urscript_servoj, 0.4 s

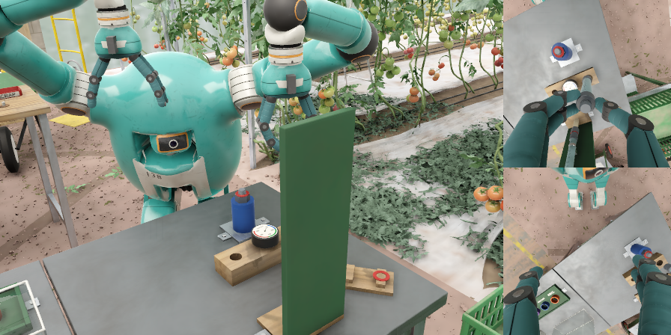R joints 158 51 -75 97 131 -103 -2, 372 -15 291, 0 0 -100, 0 100 0, 126, tips 0 -75 146, 12 74 147, -12 74 147. L joints 152 87 -93 96 -64 106 142, 486 307 231, 0 1 -100, -18 98 1, 20, tips 0 19 145, 12 -18 147, -12 -18 146. Torso joints 322. Base. Camera 1272 258 542, -91 -2 -42, -1 100 -4
servoj([2.7533, 0.8849, -1.3007, 1.6970, 2.2841, -1.7989, -0.0391]) # right
rq_move(0) # right
set_thumb([0.000, -0.075, 0.146]) # right
set_index([0.012, 0.074, 0.147]) # right
set_middle([-0.012, 0.074, 0.147]) # right
servoj([2.6565, 1.5195, -1.6267, 1.6724, -1.1102, 1.8530, 2.4819]) # left
rq_move(215) # left
set_thumb([0.000, 0.019, 0.145]) # left
set_index([0.012, -0.018, 0.147]) # left
set_middle([-0.012, -0.018, 0.146]) # left
set_torso([0.322])
set_base([0.000, 0.000, 0.0000])

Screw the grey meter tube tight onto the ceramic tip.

servoj([2.8060, 1.4226, -1.6015, 1.7253, -0.9595, 1.9059, 2.7092]) # left
rq_move(247) # left
set_thumb([0.000, 0.008, 0.142]) # left
set_index([0.012, -0.010, 0.144]) # left
set_middle([-0.012, -0.011, 0.144]) # left
set_base([0.000, 0.000, -0.0001])
